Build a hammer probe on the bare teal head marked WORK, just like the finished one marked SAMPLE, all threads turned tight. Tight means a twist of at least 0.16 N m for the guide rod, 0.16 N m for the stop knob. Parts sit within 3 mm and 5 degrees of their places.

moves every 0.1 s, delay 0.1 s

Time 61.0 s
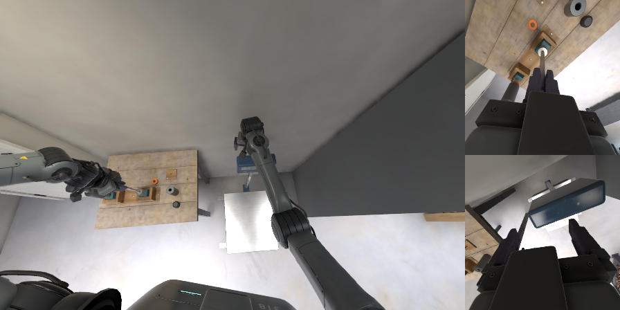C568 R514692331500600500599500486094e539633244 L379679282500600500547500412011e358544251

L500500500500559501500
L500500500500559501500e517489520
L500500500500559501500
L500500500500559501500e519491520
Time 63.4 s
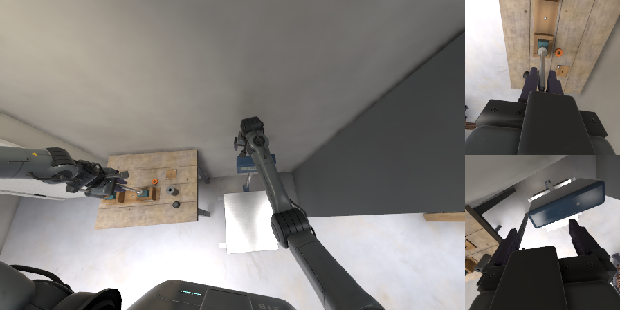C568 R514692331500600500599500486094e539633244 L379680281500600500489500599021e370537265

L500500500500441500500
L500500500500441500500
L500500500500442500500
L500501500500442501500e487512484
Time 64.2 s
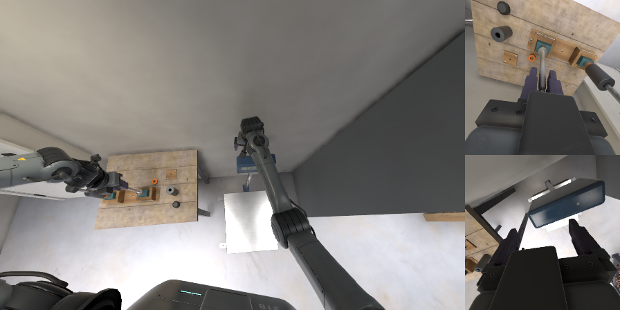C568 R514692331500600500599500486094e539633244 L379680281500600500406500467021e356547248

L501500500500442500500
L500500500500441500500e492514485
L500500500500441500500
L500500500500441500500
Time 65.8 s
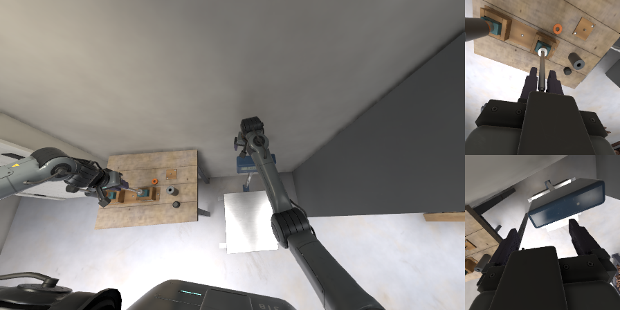C568 R514692331500600500599500486094e539633244 L379680282500600500596500529021e349562234

L500500500500501500478
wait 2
L500500500500503500500
L500500500500524500500
L500500500500547500500e501497503
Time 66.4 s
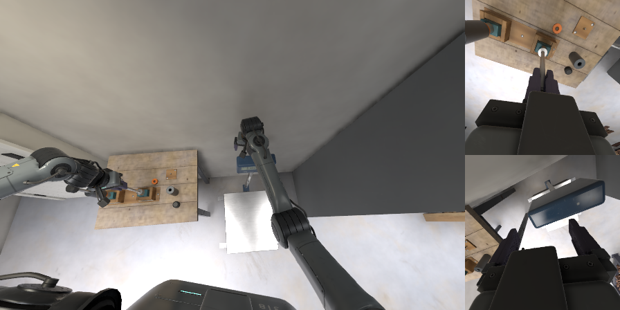C568 R514692331500600500599500486094e539633244 L379680282500600500598500522012e349562234

L500500500499557500500
L500500500500558500500
L500500499500558500500e502495506
L500500500500559501500
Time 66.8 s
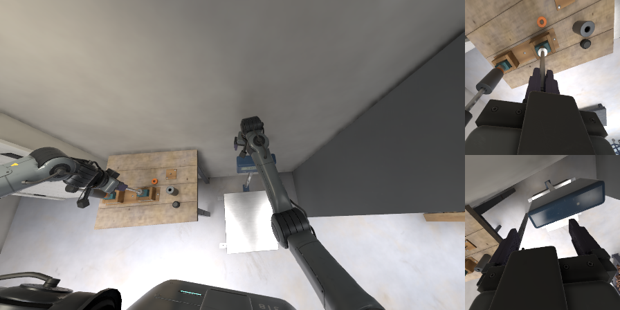C568 R518694331500600500599500485094e542635244 L383682282500600500580500440011e353562236

L500500500500559501500
L499500500500559500500e502495505
L499500500500559500500e504490510
L500500500500558501500
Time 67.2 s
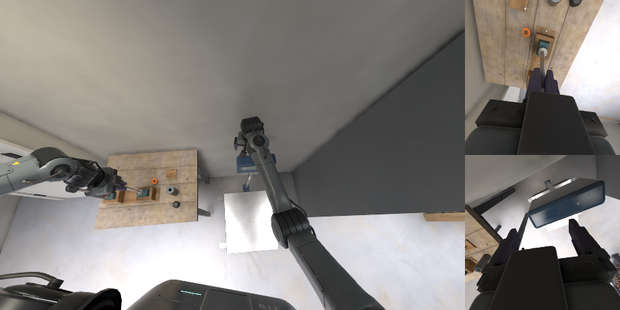C568 R514692331500600500599500486094e539633244 L379680282501600500503500400011e350558237

L500500500500558501500
L499500500501559501500e507485514
L499500500501559500500
L500500501500558500500
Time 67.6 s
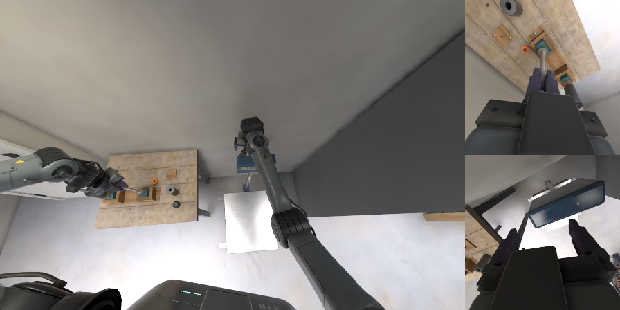C568 R514692331500600500599500486094e539633244 L379680281500600500424500435011e353553242

L500500501500559501500e511485518
L500500500501559500500
L500500500501559500500e513485518
L500500500500559500500
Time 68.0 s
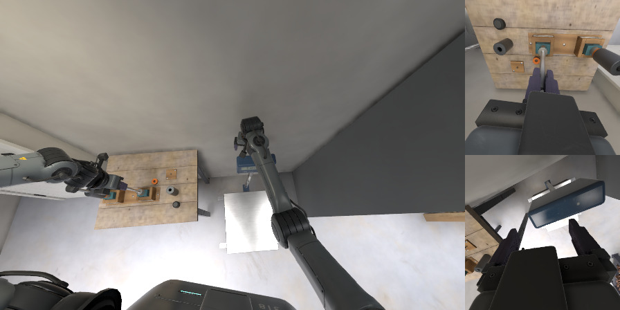C568 R514692331500600500599500486094e539633244 L379680281500600500402500519011e357546250

L500500500500558500500
L500500500500558501500e517488521
L500500500500559501500
L500500501500558501500
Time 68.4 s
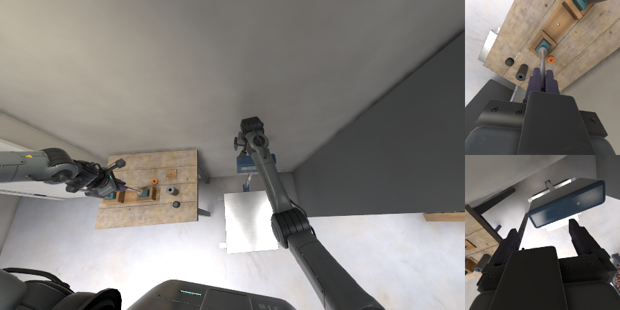C568 R514692331500600500599500486094e539633244 L379680281500600500454500589011e363540258

L500500501500558501500e520492521
L500500500500555501510
L500500500500535501500
L500500500500512500500
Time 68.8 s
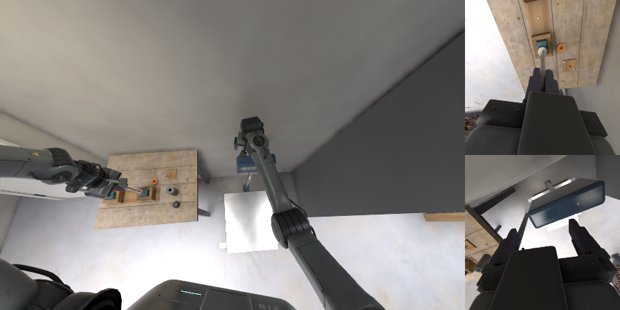C568 R514692331500600500599500486094e539633244 L379680281500600500534500594012e371536267

hold
L499500500500495501500
L500500500500474501500
L500500500500452500500e485505485
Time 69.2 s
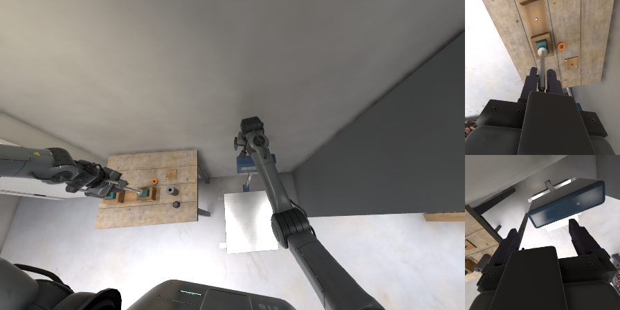C568 R514692331500600500599500486094e539633244 L379680282500600500530500595021e372536267

L500500500500443500500
L500500500500442500500
L500500500500442500500
L500500500500441500500e484511481
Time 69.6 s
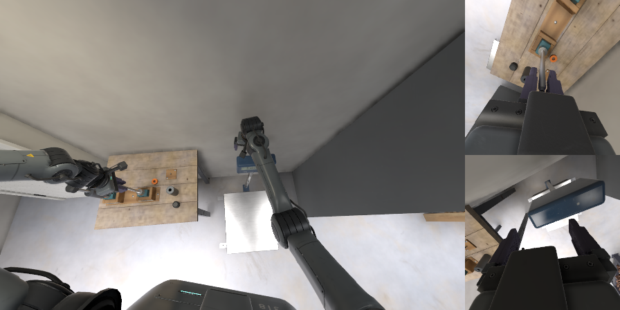C568 R514692331500600500599500486094e539633244 L379680281500600500447500585021e365539260

L500501500500441500500
L500501500500441500500
L500500500500442500500e488513483
L500500500500442501500
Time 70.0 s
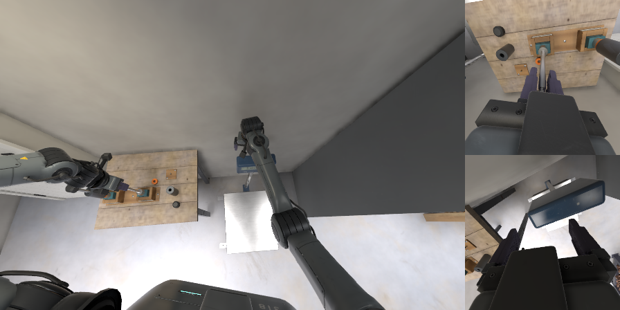C568 R514692331500600500599500486094e539633244 L379680281500600500401500511021e358545251

L500500500500442501500
L500500500500441500500
L500500500500441500500e492514486
L500500500500442500500
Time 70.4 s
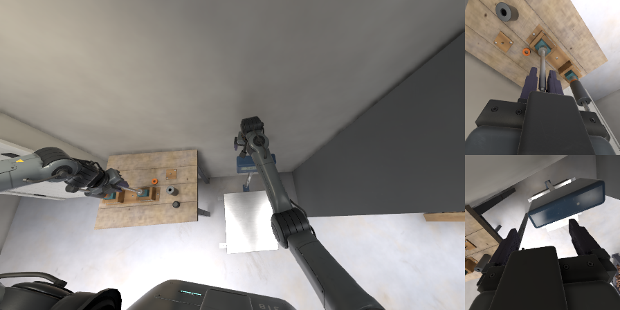C568 R514692331500600500599500486094e539633244 L379680282500600500429500429021e353552243

L500500500500442500500
L500500500500441500500
L500500500500441500500e497507492
L500500500500441500500
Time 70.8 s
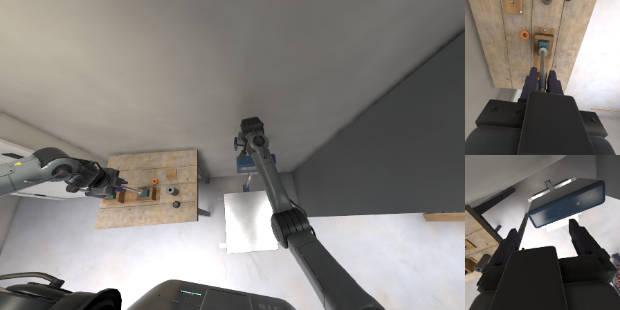C568 R514692331500600500599500486094e539633244 L379680282500600500511500401021e350558237

L500500500500442500500
L500500499500442500500
L500500500500441500500
L499500500500441500500
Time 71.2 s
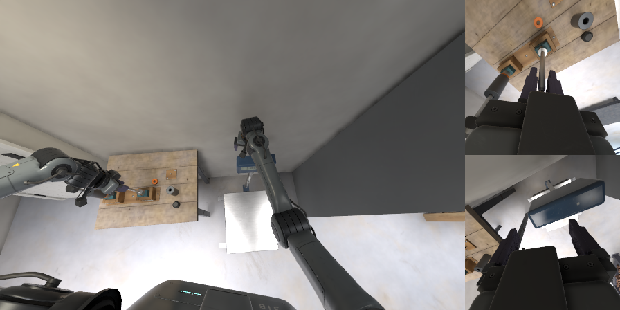C568 R514692331500600500599500486094e539633244 L379680281500600500584500446021e349561235

L499500500500441500500
L500500500500446500500
L501500500500467500500
L500500500500488500500
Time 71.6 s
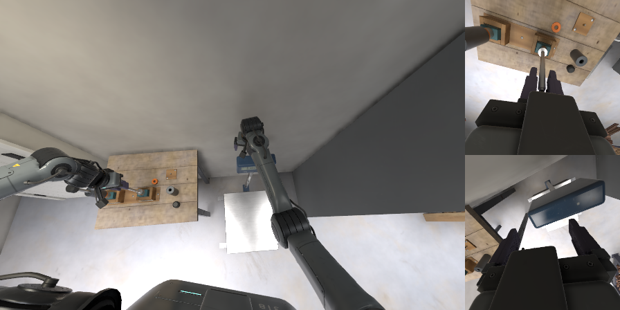C568 R514692331500600500599500486094e539633244 L379680282500600500597500525021e349562234

hold
L500500500
L500500500500501500478
hold
L500500500500501500500
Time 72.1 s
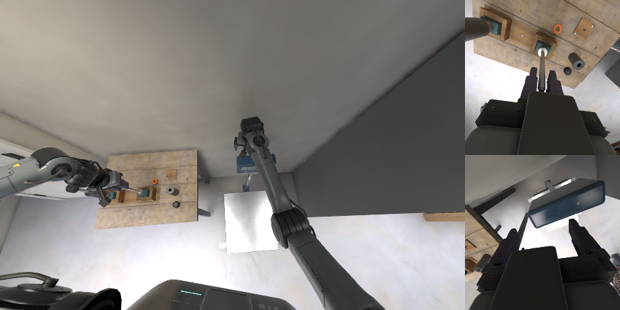C568 R514692331500600500599500486094e539633244 L379680282500600500596500529021e349563234

hold
L500500500500504500500
L500500500500524500500
L500500500500546500500e501495504
